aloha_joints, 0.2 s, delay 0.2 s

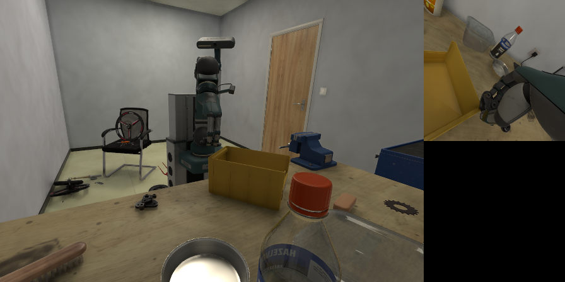R joints 31 5 92 47 -2, 522 -264 173, -2 -1 -100, 87 -50 -1, 33, tips 16 21 124, 21 72 125, 4 65 125. Torso joints 468. Camera 991 -598 326, -79 56 -26, 57 82 3
[0.545, 0.082, 1.606, 0.820, -0.029, 0.34, 0.016, 0.021, 0.124, 0.021, 0.072, 0.125, 0.004, 0.065, 0.125, 0.468]

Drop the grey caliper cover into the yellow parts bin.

[0.398, 0.035, 1.716, 0.754, -0.053, 0.18, 0.015, 0.031, 0.123, 0.021, 0.068, 0.125, 0.004, 0.059, 0.124, 0.468]
